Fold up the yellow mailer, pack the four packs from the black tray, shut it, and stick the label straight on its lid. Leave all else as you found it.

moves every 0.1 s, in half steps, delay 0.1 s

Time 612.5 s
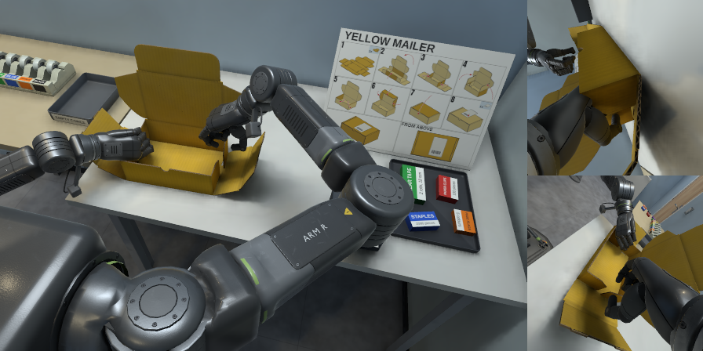C551 R486647395501600506402500518018t517524607i517570608m506543574r490540566l478540559e546604324 L428665415517547587402500519000t517463608i519450608m506455563r490457556l478458551e330649341

R546458507513500497500t500498499i500502499l501499501
R541460508513500497500t499494500i499506499
R536466505511500497500i499504500
R524478504
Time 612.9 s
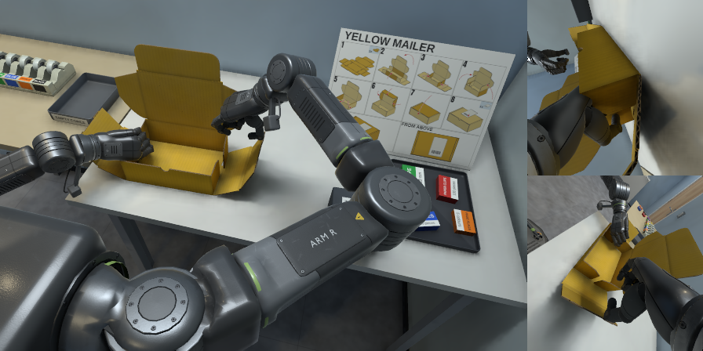C551 R494640397503599515402500518025t516519607i516575607m506543574r490540566l479539560e550600320 L428665415517547587402500519000t517463608i519450608m506455563r490457556l478458551e330649341

Rt500498500
hold
Li504516487
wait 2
R498498500
R496498499
hold
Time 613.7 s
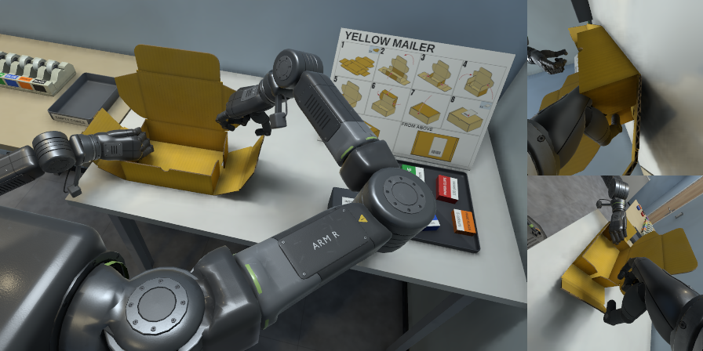C551 R497638398503599517402500518029t516516607i516577607m506543574r490540566l479539560e550599319 L428665415517547587402500519000t517463608i519449608m506455563r490457556l478458551e330649341

hold
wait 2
Rt501498504i500503506m500500504r500500501
Rt503491512i500512514m499503520r500497512l500499504
Rt500482516i502522516m498524542r498512541l501501526
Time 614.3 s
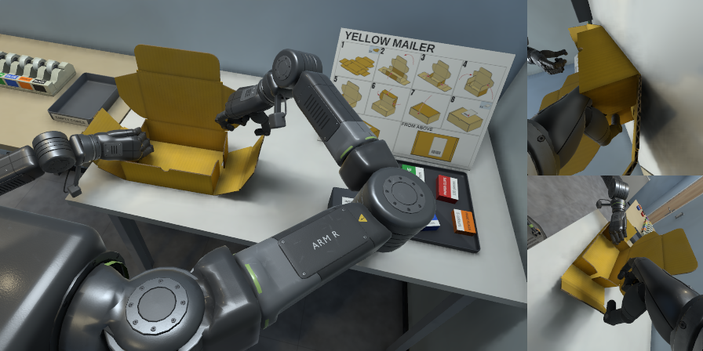C551 R496638398503599517402500518030t516516607i516578609m506543575r490540566l479539560e550599319 L428665415517547587402500519000t517463608i519449608m506455563r490457556l478458551e330649341

Rt496477512i504523510m498555545r495544554l497524546
Rt498481505i505514503m499553530r496568541l492558540
Rt499489500m500540509r499556516l491560519
Ri502501500m500518500r502524501l496538499
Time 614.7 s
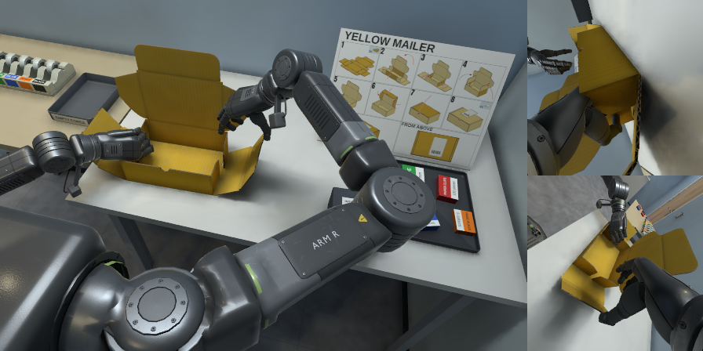C551 R496638398503599517402500518089t515492624i519604624m504588625r486577622l476560606e550599319 L428665415517547587402500519000t517463608i519449608m506455563r490457556l478458551e330649341

Rr501509498l500517493
Rt499502501i500498501m500501500r500500499l501506497 Lt504480485i504516488
R506500500501500504500t500502501r500501499l501502499
R515504498502500507500t500504501i500499500m500498500l500502499
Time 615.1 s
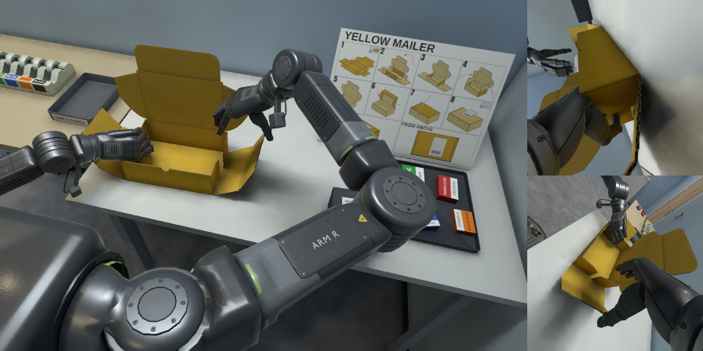C551 R496638398503599517402500518096t515489623i521605624m504605625r487604622l472602603e550599319 L428665415517547587402500519000t517463608i519449608m506455563r490457556l478458551e330649341

R521508497503500511500t500504501i500499500r500498500l500498501
R524508496503500511500t500509502i500497501m500498500r500495500l500497502
R522508495503500511500t500504500i500499500m500496500r500496500l500500501
R522508495503500511500t500504500i500500499m500494500r500495500l500499501
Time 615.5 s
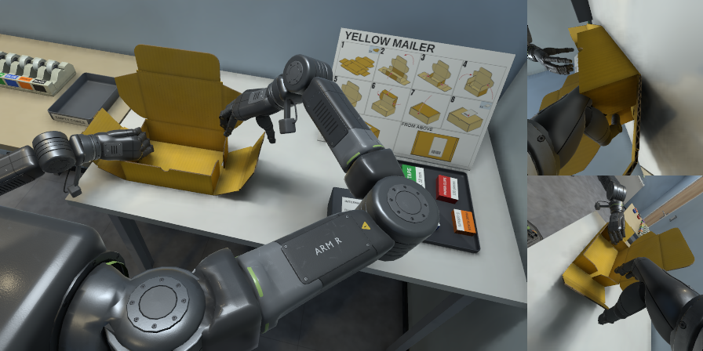C551 R499639397497598518402494518092t515494625i521599626m504603625r488601622l472601604e552601316 L428665415517547587402500519000t517463608i519449608m506455563r490457556l478458551e330649341

R522510495503500511500m500495500r500496500l500497502
R524510496503500511500t500503499i500501498m500495500r500495500l500496502
R523510498503500511500t500504499i501497498m500495500r500495500l500496502
R523508498503502511500t500504500m500495500r500495500l500495502
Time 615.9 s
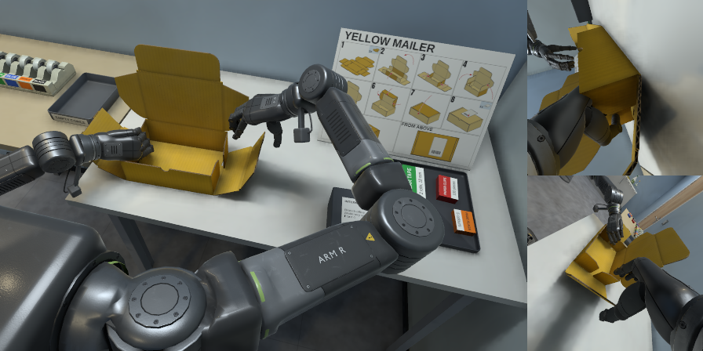C551 R504641397490597520402486517083t515498625i520596627m504597625r488596621l472597606e553604313 L428665415517547587402500519000t517463608i519449608m506455563r490457556l478458551e330649341

R521508497503500511500t500504500m500495500r500495500
R522508495504500509500t500505500i500495500m500495500r500495500l500496501
R522508495503500511500t500505500i500494500m500495500r500496500l500496501 L497510497506498500500
R522510495501500511500t500505500i500494500m500495500r500495500l500495501
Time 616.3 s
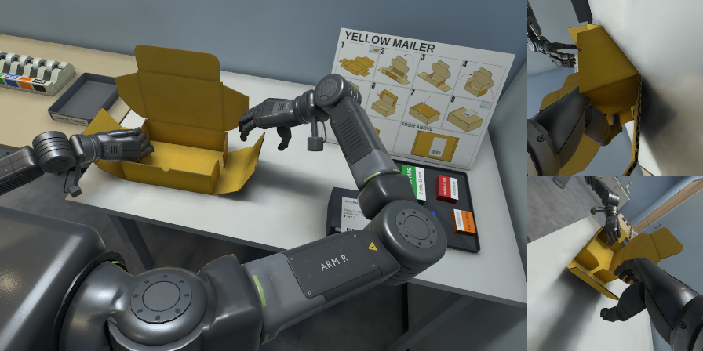C551 R508643397483596523404479517072t515504624i521592625m504591625r488589621l472592608e554606310 L428665415517547587402500519000t517463608i519449608m506455563r490457556l478458551e330649341

R521510497501500511500t500505500i500495500m500495500r500496500l500495501
R521508497503500511500t500503500i500498500m500499500r500495500l500495500
R521508497503500511500t500513500i500493500m500497500r500495500l500495500e503504488
R522508495503500511500t500503500i500496500m500496500r500497500 Lt504479484i504515489
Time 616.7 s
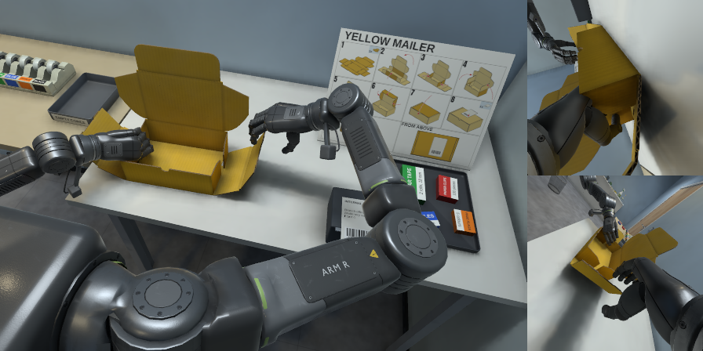C551 R512645396476594524406471517061t515509624i521585625m504585625r488584621l472586609e555609308 L428665415516547587402500518000t517463608i519449608m506455563r490457556l478458551e330650341

R521508497504500509500t500504500i500495500m500495500r500495500l500496500
R522510495502500509500t500502500i500495500m500495500r500495500l500495500
R521510497503500511500i500495500m500495500r500495500l501495500
R522510495503500511500t500504500i500495500m500495500r500495500l500495500
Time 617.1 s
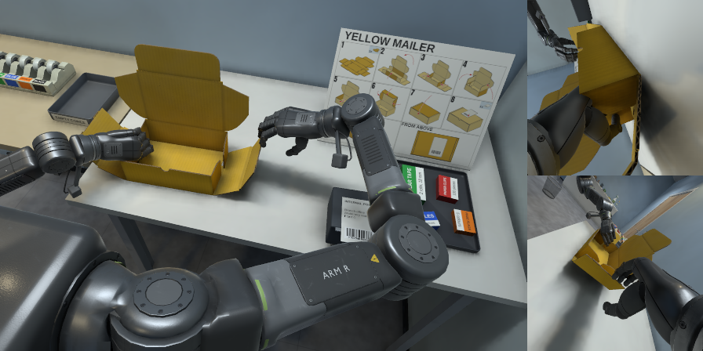C551 R516647396469592526408465516050t515515624i521579625m504581625r488578621l472580609e555610306 L428665415516547587402500518000t517463608i519449608m506455563r490457556l478458551e330649341

R521510497503500511500t500504500i500495500m500495500r500495500l500496500
R519508497501500511500i500496500m500495500l500497500
R513504497t500501500i500499500m500498500 L497510497
Rt500510498i500495499m500498499 L497510497504498499500
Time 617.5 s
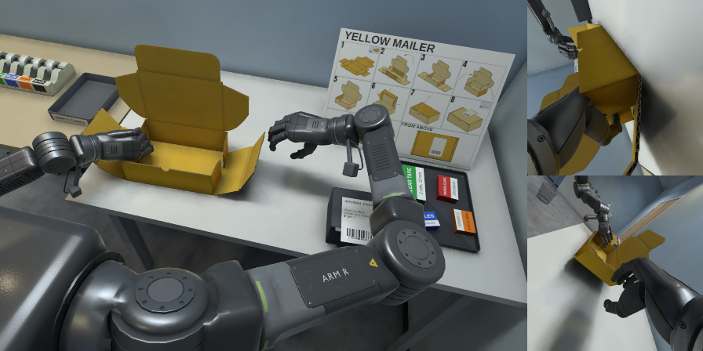C551 R520649395462588528411457516039t515520624i521573625m504574625r488573621l472575609e554612306 L428665415516547587402500518000t517463608i519449608m506455563r490457556l478458551e330650341

Rt499500500i500499500m500499500
R498498500t500504500i500498500
Rt501509498i500495499m500496500
Rt500499500i500501500m500499500
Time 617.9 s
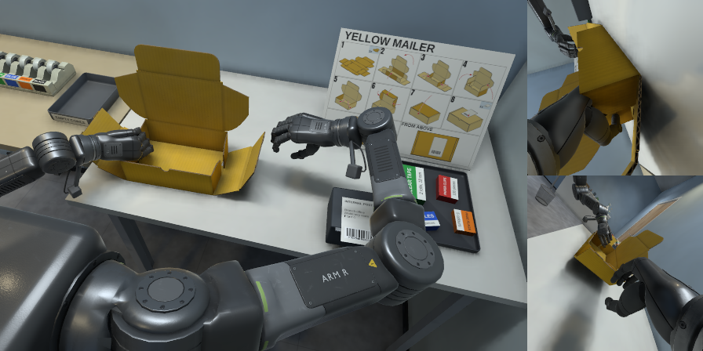C551 R521649395461588528411456516033t515523624i521571625m504573625r488572621l472574609e554613306 L428665415515547587402500517000t517463607i519449608m506455563r490457556l478458551e330650341

hold
hold
L497510495502500500500
L498512493500500500500
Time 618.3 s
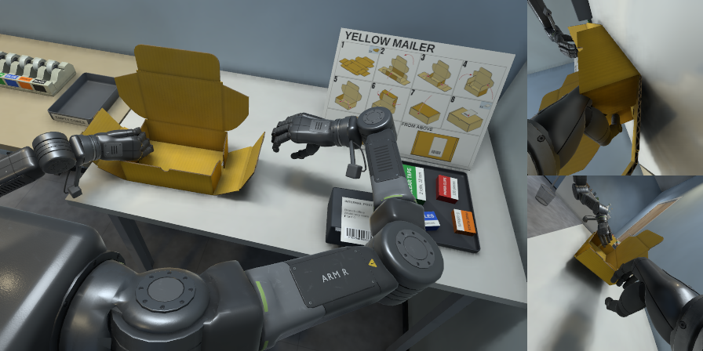C551 R521649395461588528411456516033t515523624i521571625m504571625r488572621l472574609e554613306 L428665415515547587402500517000t517463607i519449608m506455563r490457556l478458551e330650341

L498512493498500501500
L498512493498500501500
hold
L497510495
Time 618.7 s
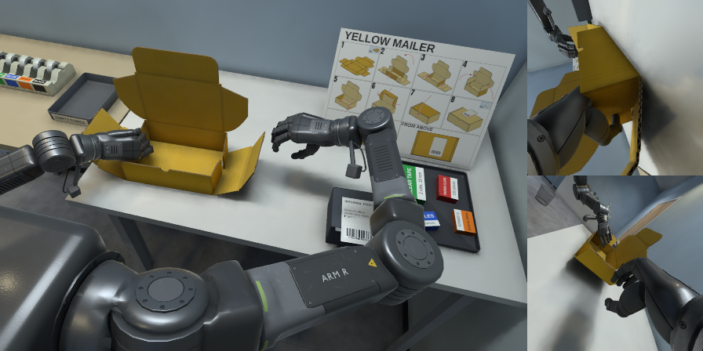C551 R521649395461588528411456516034t515523624i521571625m504572625r488572621l472574609e554613306 L428665414515550585402500518000t517463607i519449608m506455563r490457556l478458551e330649341

hold
hold
L497508497498500500500
L497508495493500502500
L497508497493500502500
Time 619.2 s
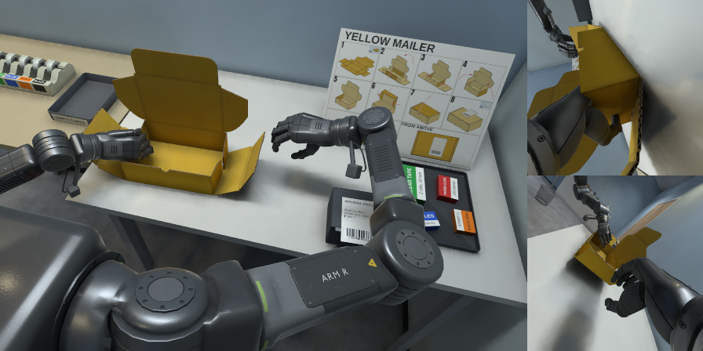C551 R521649395461588528411456516034t515523624i521571625m504572625r488572621l472574609e554613306 L428666414515552584402500518000t517463607i519449609m506455563r490457556l478458551e330649342

hold
hold
hold
R487516501503502505500
R475532502506504510500
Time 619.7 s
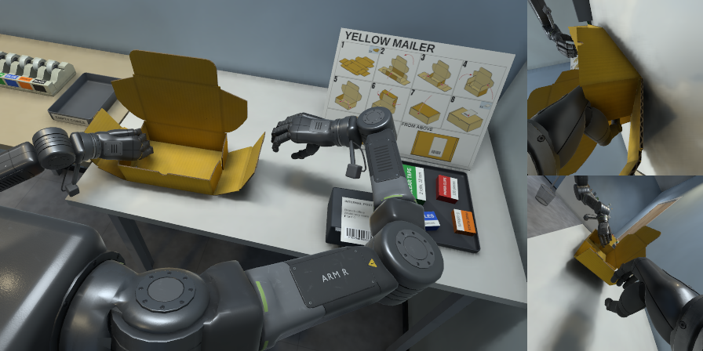C551 R521649395461588528411456516034t515523624i521571625m504572625r488572621l472574609e554613306 L428666414515554583402500518000t517462607i519449609m506455563r490457556l478458551e330648343

R456542503509504515500
R444534508511504515500 L498504500
R437516511514506516500e494528490
R437496513517510515500e496528484
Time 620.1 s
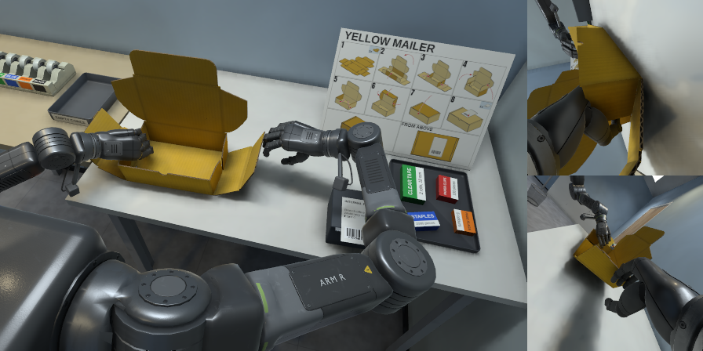C551 R514656396455583533416449516034t515523624i521571625m504572625r488572621l472574609e553619305 L428666414515554583402500518000t517462607i519449609m506455563r490457556l478458551e330648343

R437484513519512513500e493534480
R437484513519512513500e487546480
R437490513519512513500e483548487
R439496513517512513500e482544489
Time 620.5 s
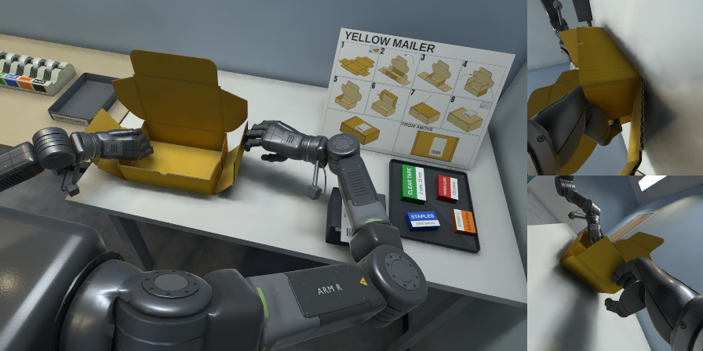C551 R502654399451574545422439514034t515523624i521571625m504571625r488572621l472574609e552625302 L428666414515554583402500518000t517462607i519449609m506455563r490457556l478458551e330648343

R443498512515510508500e483534494
R450500508511508505500
R461502507508506500500i500501501
R466504506507506498500
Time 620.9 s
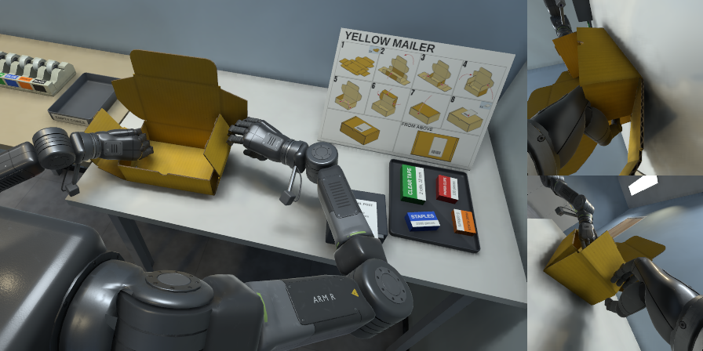C551 R492653402450566555427433513034t515523624i521571625m504571625r488572621l472574609e549632300 L428666414515554583402500518000t517462607i519449609m506455563r490457556l478458551e330648343

R459506506507506496500
R452510509508508494500
R449518508506508485500
R453524507504508474500i501504501 L498506500
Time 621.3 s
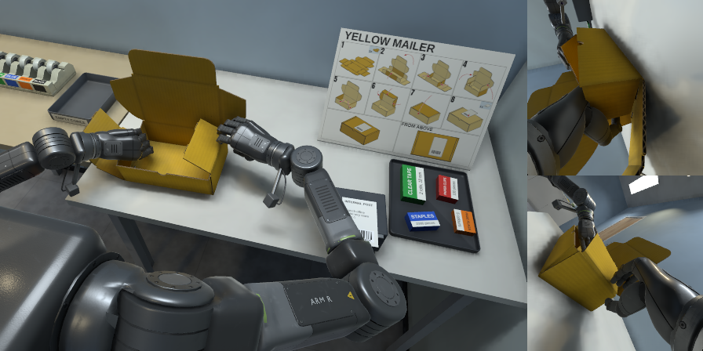C551 R485654403453564561426434513033t515523624i520569625m504571625r488572621l472574609e547634300 L427666414515554583402500517000t518462607i519449609m506455563r490457556l478458551e330648343

R466524504503506466500e517458521
R481522501502504459500i501499500
R490520499499504456500
R492518500499504456500i501497499
